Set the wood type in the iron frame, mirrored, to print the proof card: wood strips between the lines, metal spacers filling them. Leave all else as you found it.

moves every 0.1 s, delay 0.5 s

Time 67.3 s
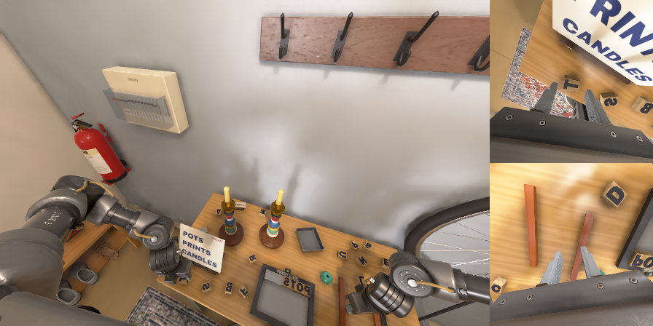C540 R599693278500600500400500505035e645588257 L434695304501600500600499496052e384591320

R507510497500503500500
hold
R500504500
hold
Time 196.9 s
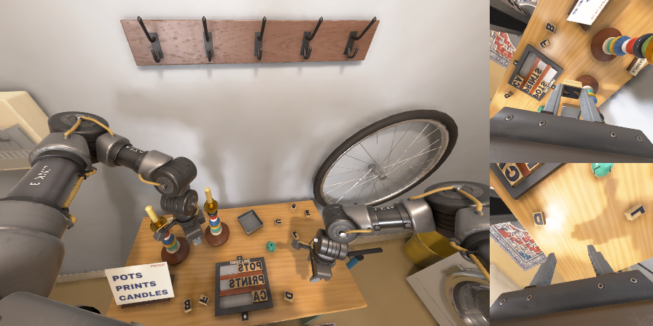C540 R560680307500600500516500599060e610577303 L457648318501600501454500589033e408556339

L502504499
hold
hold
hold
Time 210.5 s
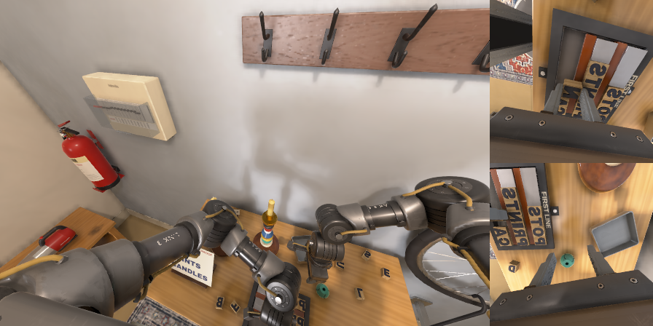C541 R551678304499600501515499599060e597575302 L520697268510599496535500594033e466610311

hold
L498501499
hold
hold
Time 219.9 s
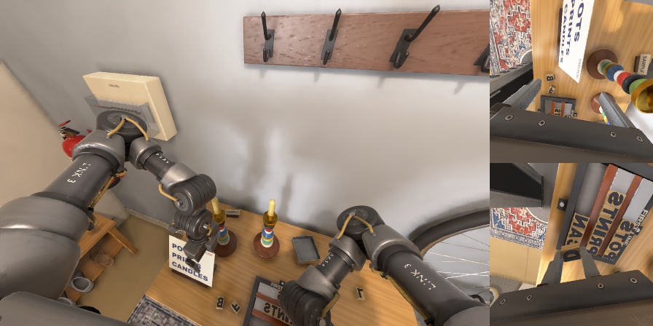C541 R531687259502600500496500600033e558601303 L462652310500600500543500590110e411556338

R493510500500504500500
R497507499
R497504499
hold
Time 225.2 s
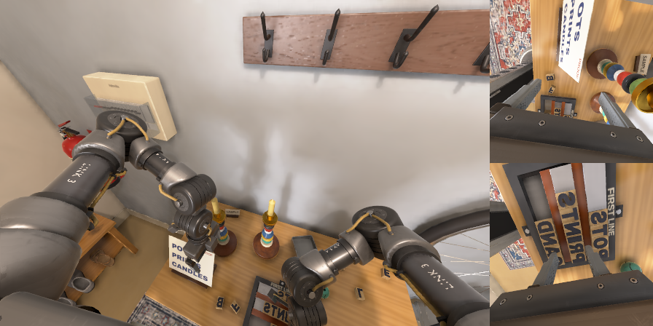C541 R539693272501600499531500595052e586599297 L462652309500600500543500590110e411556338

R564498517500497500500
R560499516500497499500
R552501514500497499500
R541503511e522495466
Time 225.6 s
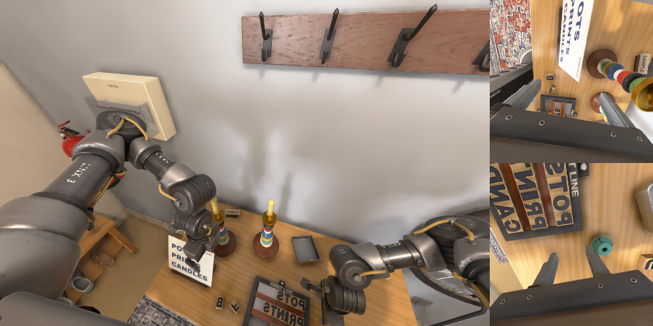C541 R566692280501600500525500597052e616589283 L462652310500600500543500590110e410556338

R529506508500498500500
R518509504
R509510502
R502508500
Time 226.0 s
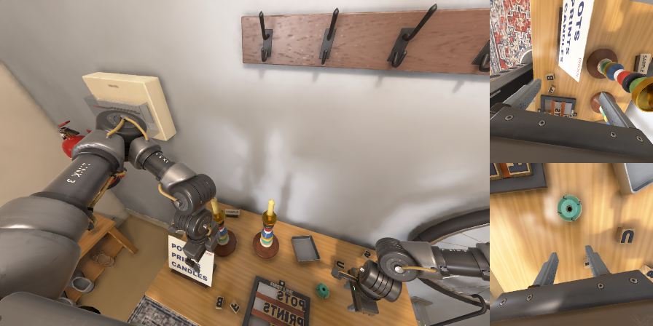C541 R591692288501600500521500598052e630579269 L462652310500600500543500590110e410556338

R499505499
hold
hold
hold
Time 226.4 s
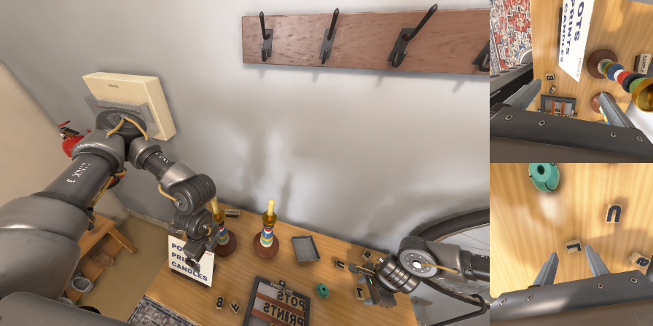C541 R603694291500600500518500598052e634580263 L462652310500600500543500590110e410556338

hold
hold
R496500499
hold
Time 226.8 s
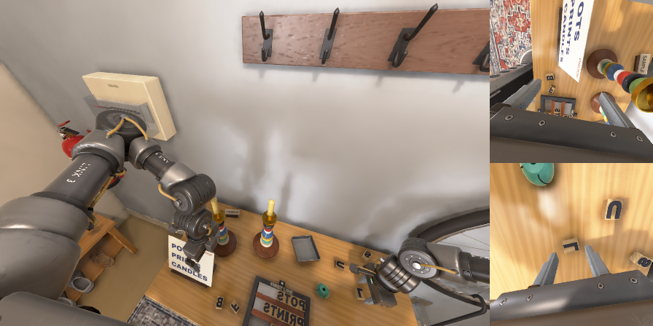C541 R604696291500600500518500598052e634580263 L462652310500600500543500590110e410556338

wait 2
R497506498499499500500
R496512499
R496516499499499500500
R496515499
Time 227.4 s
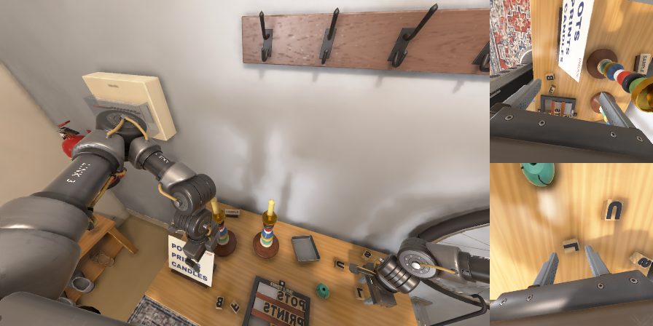C541 R604696291500600500518500598052e634581263 L462652310500600500543500590110e410556338

R497512499
R498508498
R498504498
hold
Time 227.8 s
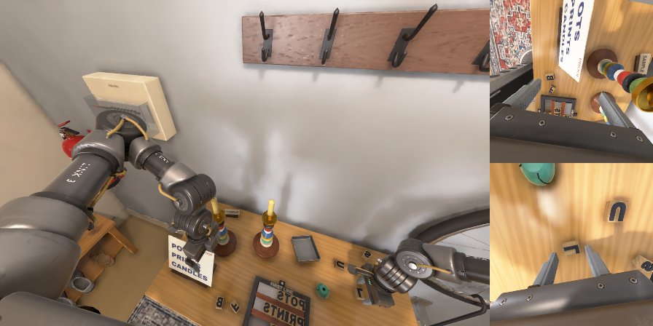C541 R603699292500600499517501599052e632583264 L462652310500600500543500590110e410556338

hold
R497500499500500499460
R497500499500500499460
R498500499499500500460
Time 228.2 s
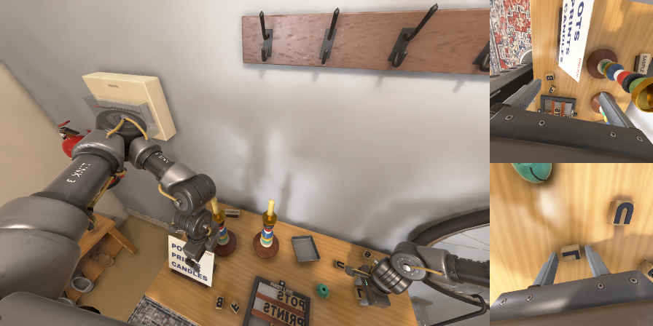C541 R603703292500600499517501599052e631585265 L462652310500600500543500590110e410556338

R498500498499500500464
hold
hold
hold
R497491498
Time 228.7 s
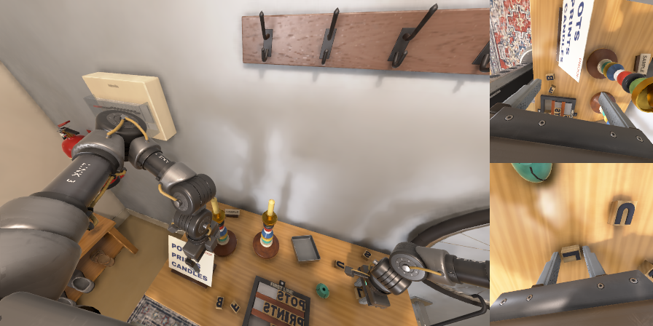C541 R603703292501600500517500599034e631586265 L462652310500600500543500590110e410556338

R494482498500497500500
R483475495500489500500
R469475492500479500500e501487506
R458479489500470499500e495491514
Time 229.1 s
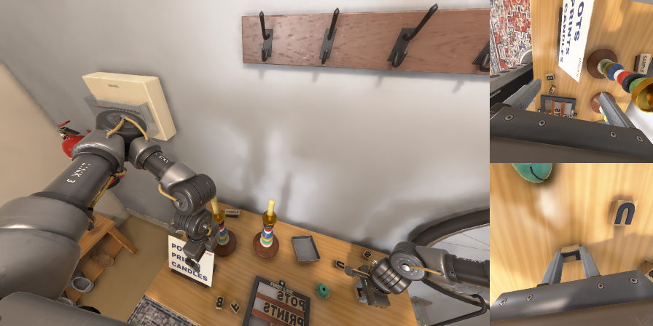C541 R603703292500600499517501599033e631585265 L462652310500600500543500590110e410556338

R452485488499465499500e490497518
R451491487499462500500e487501519
R452494487499461500500e488507514
R456496487499460500500e489511509
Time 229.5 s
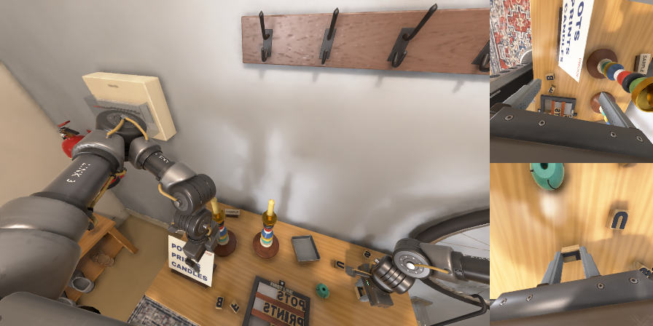C541 R598695290500600500503500600033e632581266 L462652310500600500543500590110e410556338

R457497488499459500500
R458498488499458500500
R458499488499458500500
R458499488499458500500
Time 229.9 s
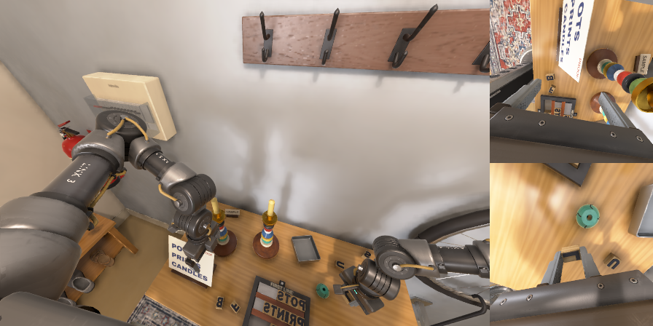C541 R580690286500600500453500588033e624582277 L462652309500600500543500590110e411556338

R459499488500459500500e482503513
R459500488500458500500
R459500488499459500500
R458501487499458500500
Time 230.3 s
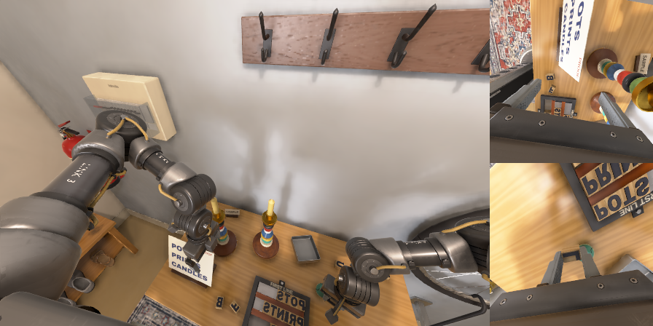C541 R564689282500600500412500548033e611588287 L462652310500600500543500590110e410556338

R457501488500459500500
R456502488500460500500
R454502487500461500500e473503507
R453504486500462499500
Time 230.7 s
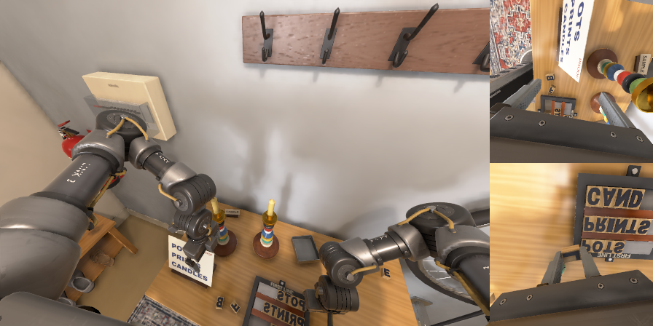C541 R549689278500600500400500492033e594591298 L462652310500600500543500590110e410556338

R453505486500464500500
R457507487499469500500
R463509489499474500500
R472512492500481500500
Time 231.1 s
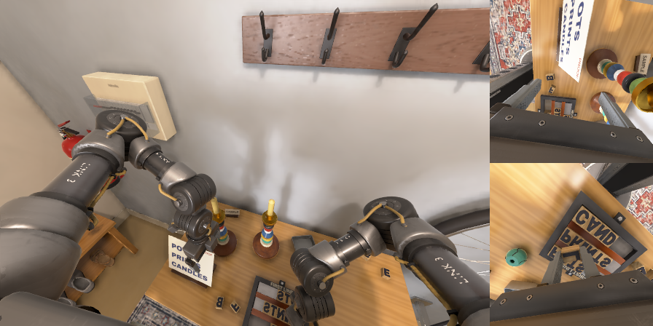C541 R532690273500600500420500440033e572595304 L462652310500600500543500590110e410556338

R480513494500487500500
R487512495500493500500
R493510497500497500500e528507496
R497507498500499500500e534507496
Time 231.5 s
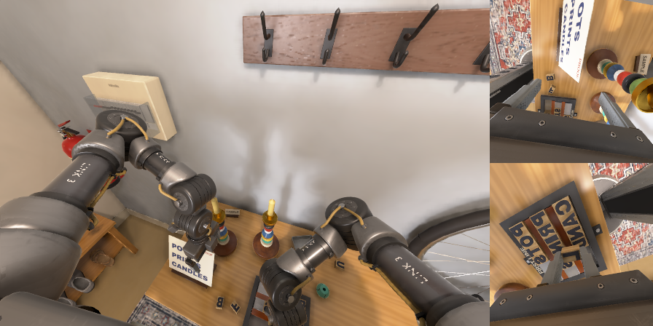C541 R516692269500600499453500411033e552599304 L462652310500600500543500590110e411556338

Re535505497
hold
hold
hold
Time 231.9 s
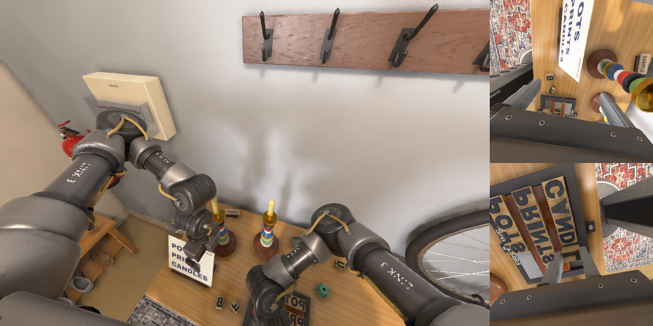C541 R510697267500600500465500406033e547603302 L462652310500600500543500590110e411556338

hold
hold
hold
R500502499
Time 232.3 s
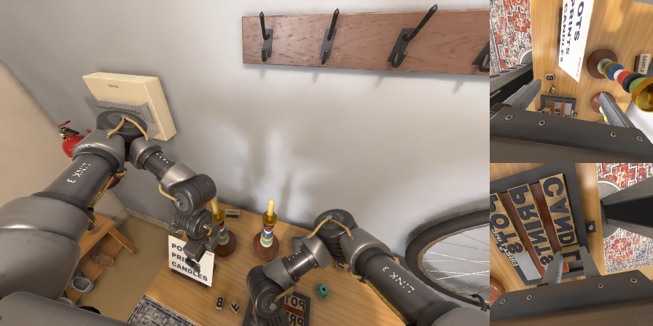C541 R510697267500600500465500406033e549606300 L462652310500600500543500590110e411556338

hold
hold
hold
hold
R499502498
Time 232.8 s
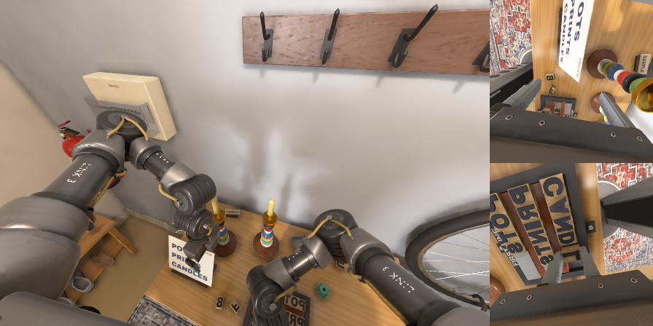C541 R510697268500600500465500406033e549606300 L462652310500600500543500590110e411556338

R499504498
R499506498501500499500
R499507498
R499507498
R501506499
R502505499
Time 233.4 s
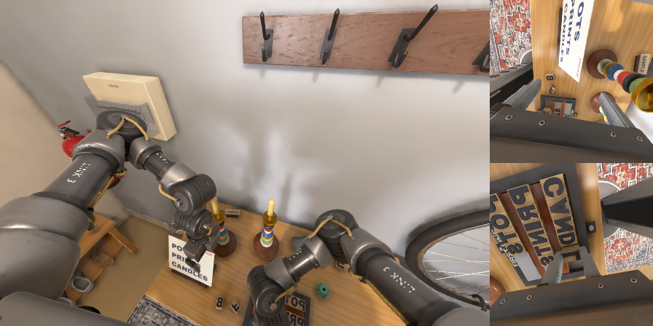C541 R511698267500600500465500406033e549606300 L462652310500600500543500590110e411556338

R502504499
R501503498
R500503498
R500503499
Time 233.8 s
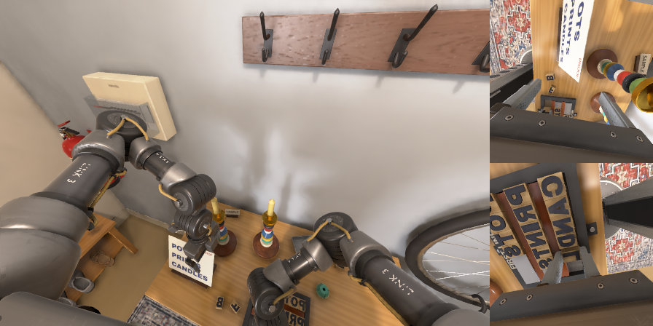C541 R511700267501600501465501406033e549608299 L462652310500600500543500590110e411556338

R500503499
hold
hold
R500501499499500500510
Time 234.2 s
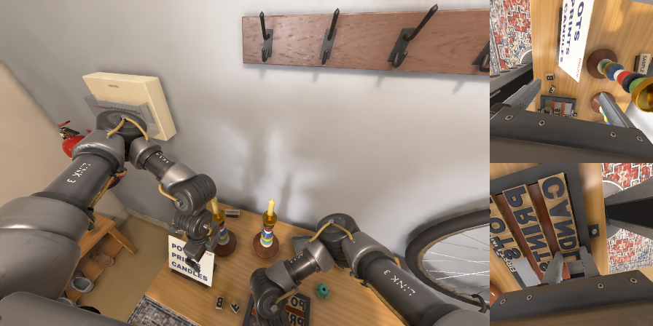C541 R512701267500600501465501406033e551608299 L462652310500600500543500590110e411556338

R500501499499500499508
R500501499500500499500
hold
R499500498
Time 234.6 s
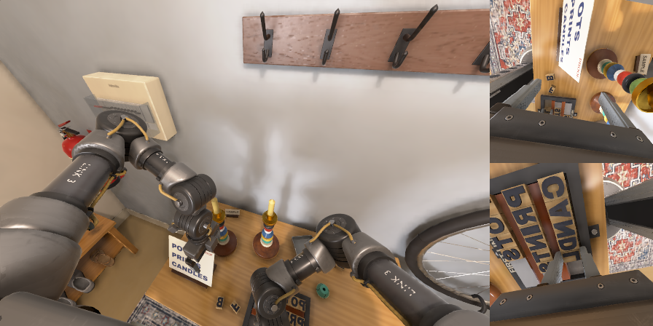C541 R512702268500600501465501406033e551609299 L462652310500600500543500590110e411556338

R499493498
R503485500
R518481505499500499500
R537483510498501498511
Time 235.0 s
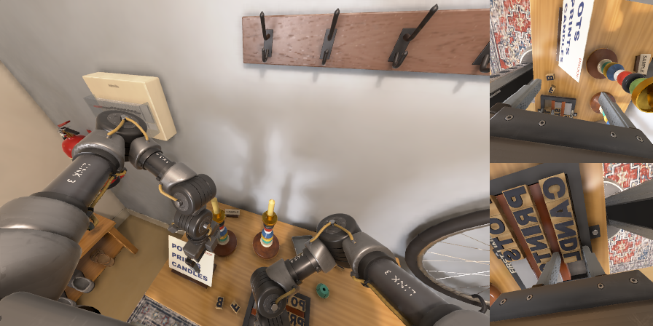C541 R512702268500600500465500406041e551609299 L462652310500600500543500590110e411556338

R555488516
R565493519499502497500e605479489
R570496520499502497500e610480477
R571497520498502496500
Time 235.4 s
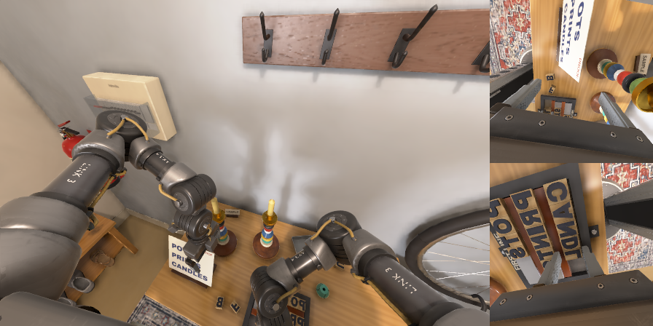C541 R515697268501600500465500406041e553605301 L462652310500600500543500590110e411556338

R571497521
R569498521499502497500
R569498521499502496500
R569498521498502496500e568477452
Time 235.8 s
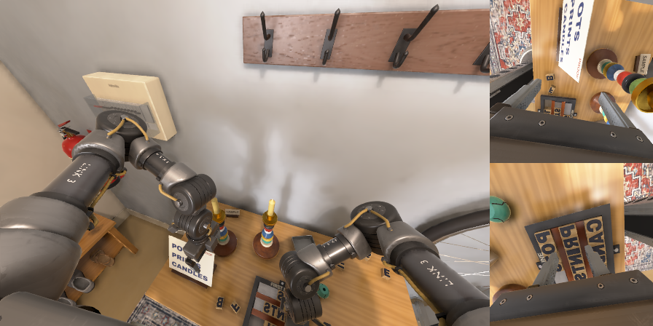C541 R539693276504600498463500407052e580598300 L462652310500600500543500590110e410556338

R570498521498502496500
R572498520498502496500
R571498520499502497500
R570498521499502497500
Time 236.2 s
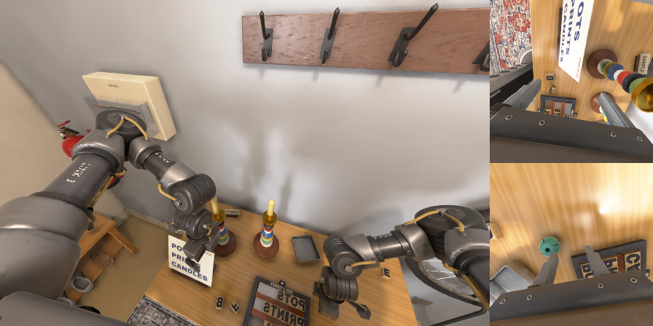C541 R568692285508600497461500408052e608587291 L462652310500600500543500590110e410556338

R570498521499502496500
R569498521499502496500
R561499518498502497500
R553501515e501508495
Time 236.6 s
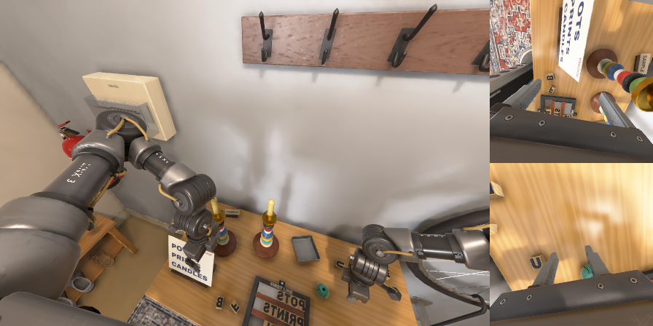C541 R597692295512599494459500409052e624580277 L462652310500600500543500590110e410556338

R540504511499501498500
R528507506
R515509503
R506508501
